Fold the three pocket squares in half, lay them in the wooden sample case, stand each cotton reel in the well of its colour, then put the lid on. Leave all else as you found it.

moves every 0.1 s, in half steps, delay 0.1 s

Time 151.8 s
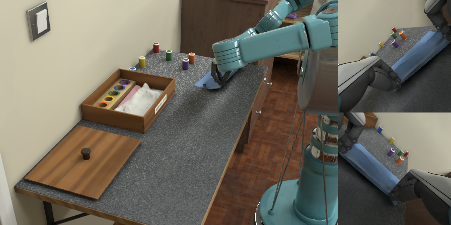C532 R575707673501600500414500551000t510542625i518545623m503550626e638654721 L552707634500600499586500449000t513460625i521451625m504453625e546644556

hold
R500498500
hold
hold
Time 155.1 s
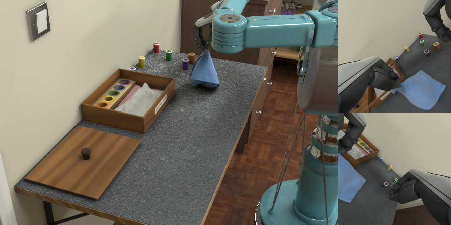C532 R550665661501600500407501537000t513542624i521550625m504551626e611635713 L533665620500600500593500463000t513460625i521452625m504451626e541621538

R500500500t503506499i500498499m500498499
Rt503504499 L500500500
Ri500499500
hold
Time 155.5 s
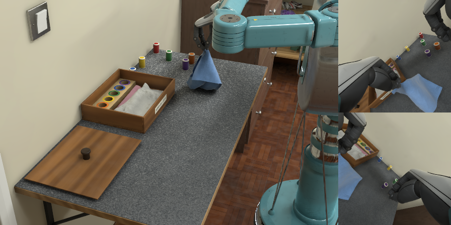C532 R550665661501600500407500537000t513542624i521551625m504551626e611635713 L533665620500600500593500463000t513460625i521452625m504451626e541621538

hold
Rt502504499
hold
hold
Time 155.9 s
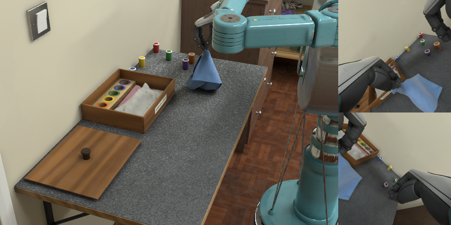C532 R550665661501600500407500537000t513542624i521550625m504551626e611635713 L533665620500600500593500463000t513460625i521452625m504451626e541621538

hold
hold
hold
Rt502503498
hold
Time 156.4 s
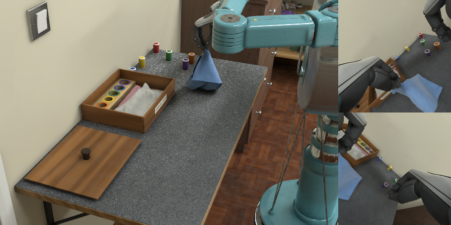C532 R550665661501600500407500537000t513542624i521550625m504551626e611635713 L533665620500600500593500463000t513460625i521452625m504451626e541621538

hold
R498502494t502504499 L501504491
R495506487501498502500t502500500i500503500m500502500 L503510480e503498480
R495510483t502488501i501510501m500512501 L504516471
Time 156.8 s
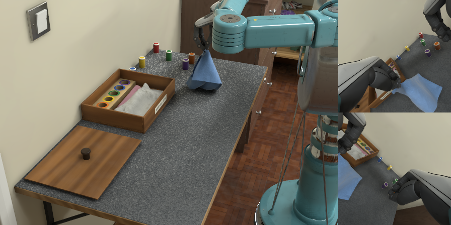C532 R549666661500600500407500537000t513542624i521550625m504551625e610635712 L533666619500600500593500463000t513460625i521452625m504451626e541621536

R495510481t502479501i502523501m500521500 L503518469
R493512481t501479500i500519500 L502520467499498498500
R492512480i499515499m500513499 L501522465
R492514480m500506500 L500524461
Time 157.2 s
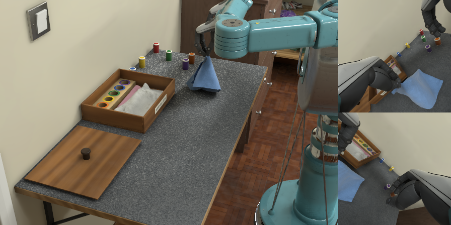C532 R548668657500600500407500536033t515522625i522570626m504570625e607637709 L534670612500600500593500463000t513460625i521452625m504451626e543623529

R491516478t500498500 L500526461
R489516478 L495528461
R488518479 L492530462
R487520477 L490532463
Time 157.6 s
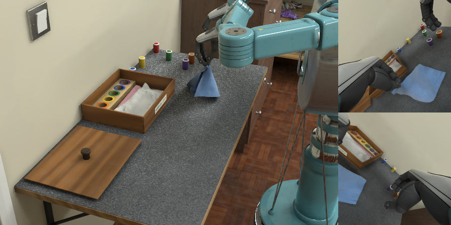C532 R546671652500600500407500537041t515519624i521574625m504574625e605638705 L533676604500600500593500463000t513460625i521452625m504451626e545626521

R485520478 L486532465
R485520478 L480534465
R485520478 L476534466
R486520480 L477536464e517504466
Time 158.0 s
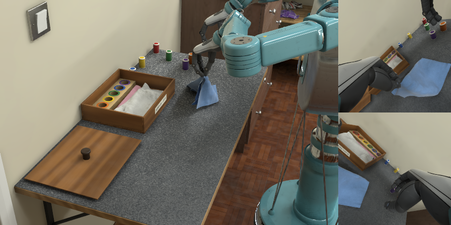C532 R543676647500600500407500537041t515519624i521574625m504574625e602641700 L530683596501600500593499463000t513460625i521452625m504451626e549629513

R486522480e489506483 L477538464
R486522480e489502483 L476538466
R486522480 L477536468
R486522482 L479536474
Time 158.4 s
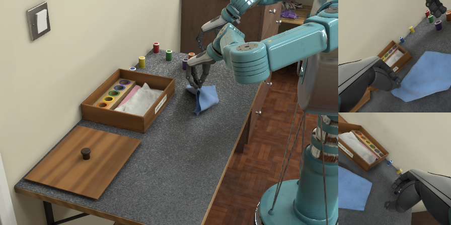C532 R540680643500600500407500537041t515519624i521574625m504574625e600642696 L525691589501600500593499463000t513460625i521452625m504451626e553630507

R486522482 L480534478
R485522484 L478534483
R485522484 L473532487499500498500
R486520486 L472530494
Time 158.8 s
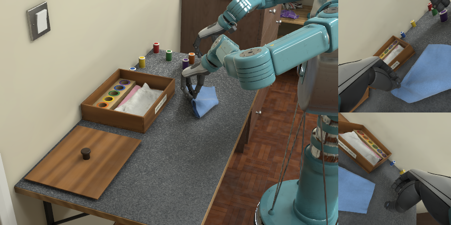C532 R537685639500600500407500537041t515519624i521574625m504574625e598644692 L520698584501600500593499463000t513460625i521452625m504451626e554632505

R489520487 L470526499499500496500
R489518489 L468524502
R489518489 L470522505499500496500
R490516491 L474520506
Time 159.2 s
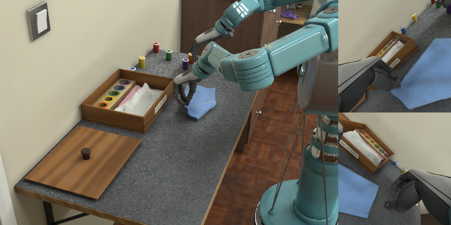C532 R534689637500600500407500537041t515519624i521574625m504574625e597646689 L514704584503600499593496463000t513460625i521452625m504451626e553634508

R491512495 L478516504499500498500
R495506498 L486510503
hold
hold
